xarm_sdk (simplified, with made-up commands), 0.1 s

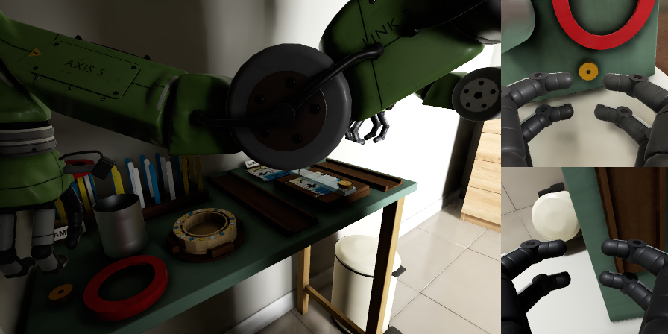R 448 -262 79, 0 0 -100, 24 97 0, 32, tips 19 -24 131, 18 24 131, -18 23 130, -18 -23 130. L 371 520 62, -1 7 -100, -97 25 2, 27, tips 18 24 131, 18 -19 131, -18 -19 131, -18 19 131. Base. Camera -18 440 280, 81 -50 -33, -54 -84 -4
right.set_servo_cartesian([448.2, -262.4, 79.2, 179.9, 0.2, 166.2])
right.set_gripper_position(213)
right.move_thumb(19.0, -23.9, 130.5)
right.move_index(18.4, 23.6, 130.8)
right.move_middle(-18.4, 23.0, 130.5)
right.move_ring(-18.4, -22.9, 130.2)
left.set_servo_cartesian([370.9, 520.3, 61.7, 178.7, 3.7, -104.4])
left.set_gripper_position(180)
left.move_thumb(18.4, 24.1, 130.7)
left.move_index(18.4, -18.6, 130.9)
left.move_middle(-18.4, -18.9, 130.7)
left.move_ring(-18.4, 18.6, 130.6)
base.move(0.0, 0.0, 0.0)

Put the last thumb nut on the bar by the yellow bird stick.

right.set_servo_cartesian([448.1, -262.3, 79.2, 180.0, 0.3, 166.2])
right.set_gripper_position(215)
right.move_thumb(19.0, -24.4, 130.7)
right.move_index(18.4, 23.7, 130.8)
right.move_middle(-18.4, 22.9, 130.2)
right.move_ring(-18.4, -23.1, 130.0)
left.set_servo_cartesian([366.4, 521.8, 32.3, 178.6, 3.8, -107.2])
left.set_gripper_position(147)
left.move_thumb(18.4, 19.2, 130.7)
left.move_index(18.4, -17.8, 130.9)
left.move_middle(-18.4, -18.4, 130.8)
left.move_ring(-18.4, 17.9, 130.6)
base.move(-0.1, 0.0, 0.0)
